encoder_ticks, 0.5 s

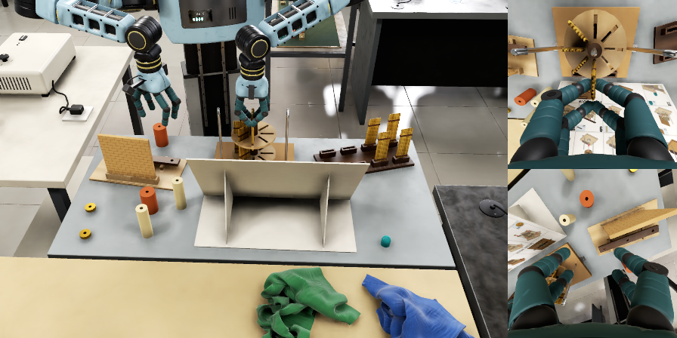R joints 117 56 -116 122 -79 80 16, 403 -198 1061, 0 0 -100, -70 -72 0, 59, tips 19 -38 131, 19 38 131, -19 38 131, -19 -38 131. L joints 107 25 -111 103 -76 72 149, 431 46 1027, -1 -3 -100, 25 97 -3, 0, tips 19 9 130, 19 -6 130, -19 -5 130, -19 5 130. Torso joints 773. Base. Camera 1461 -152 1754, -74 15 -65, 20 98 -1
3384,2682,727,3431,1155,2953,2225,59,19,-38,131,19,38,131,-19,38,131,-19,-38,131,3264,2328,786,3219,1178,2871,3744,0,19,9,130,19,-6,130,-19,-5,130,-19,5,130,773,0,0,2048

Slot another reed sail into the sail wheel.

3384,2682,727,3431,1155,2953,2225,60,19,-39,131,19,38,131,-19,38,131,-19,-38,131,3200,2310,741,3204,1111,2806,3758,0,19,-11,120,19,24,109,-19,25,109,-19,-24,109,774,0,0,2048
